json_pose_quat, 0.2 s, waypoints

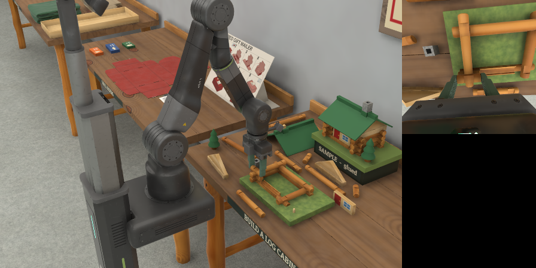R 371 -65 72, 0 -1 -100, 4 -100 1, 53. Base. Camera -432 -1228 1036, 39 77 -50, 88 -47 -4
{"arm": {"position": [0.371, -0.065, 0.072], "rotation": [0.004, 1.000, 0.018, 0.001], "gripper": 0.053}, "base": [0.000, 0.000, 0.000]}

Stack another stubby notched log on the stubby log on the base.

{"arm": {"rotation": [0.004, 1.000, 0.018, 0.000], "gripper": 0.076}}
